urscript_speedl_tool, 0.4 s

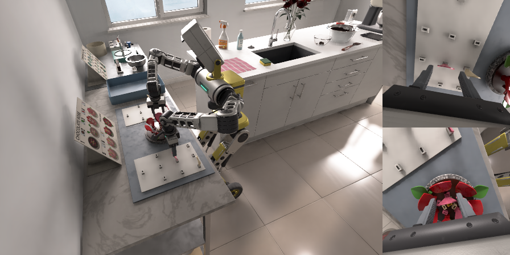R -248 771 1052, 2 100 5, 100 -2 7, 49. L -139 775 739, 0 100 0, -37 0 93, 62. Base. Camera 895, -3 65 76, 100 5 0

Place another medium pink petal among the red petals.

speedl(in_tool([0.000, 0.000, 0.010, 0.01, -0.01, 0.01]), a=5) # right
rq_move(151) # right
speedl(in_tool([-0.001, 0.001, 0.000, 0.00, 0.00, 0.01]), a=5) # left
rq_move(110) # left
set_base([0.000, 0.000, 0.000])
